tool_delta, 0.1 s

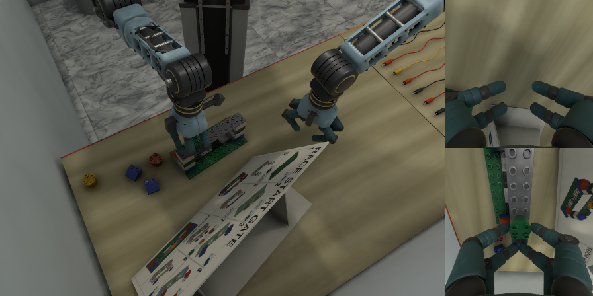R -79 686 382, -9 99 -11, 60 -4 -80, 30, tips 18 -21 130, 19 25 131, -19 8 126, -19 -8 127. L 219 711 436, 0 100 0, 82 0 -57, 33, tips 19 25 109, 19 -24 109, -19 -25 109, -19 24 109. Base. Camera 792, 0 88 48, 100 0 0

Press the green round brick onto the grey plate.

R500500498500499500519t500488500i500508500m500518503r500482503 L500500500500500500499t500500500i500500500m500499500r500501500 B500500500
